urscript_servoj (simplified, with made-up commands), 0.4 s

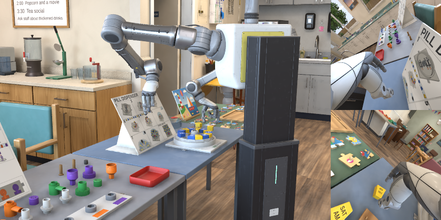R joints 75 17 -100 50 -86 96 -3, 573 -94 57, -1 0 -100, -63 -78 0, 36, tips 13 15 134, 16 87 135, 7 47 80, -11 44 71. L joints 77 82 -107 120 -85 88 19, 326 400 203, -1 0 -100, 87 -50 0, 35, tips 13 -15 134, 16 -86 135, 7 -47 80, -11 -43 71. Torso joints 822. Base. Camera -1527 1078 600, 90 -38 -20, -39 -92 0
right: servoj([1.3009, 0.2928, -1.7518, 0.8707, -1.4934, 1.6759, -0.0584])
right: rq_move(166)
right: set_thumb([0.013, 0.015, 0.134])
right: set_index([0.016, 0.087, 0.135])
right: set_middle([0.007, 0.047, 0.080])
right: set_ring([-0.011, 0.044, 0.071])
left: servoj([1.3451, 1.4349, -1.8709, 2.0872, -1.4872, 1.5432, 0.3358])
left: rq_move(168)
left: set_thumb([0.013, -0.015, 0.134])
left: set_index([0.016, -0.086, 0.135])
left: set_middle([0.007, -0.047, 0.080])
left: set_ring([-0.011, -0.043, 0.071])
set_torso([0.822])
set_base([0.000, 0.000, 0.0000])

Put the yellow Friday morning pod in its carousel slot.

right: servoj([1.2891, 0.2804, -1.7578, 0.8473, -1.5025, 1.6628, -0.0661])
right: rq_move(171)
right: set_thumb([0.013, 0.017, 0.134])
right: set_index([0.016, 0.083, 0.135])
right: set_ring([-0.011, 0.044, 0.070])
left: servoj([1.3452, 1.4342, -1.8708, 2.0862, -1.4866, 1.5436, 0.3354])
left: set_middle([0.007, -0.048, 0.079])
set_base([0.000, 0.000, -0.0002])
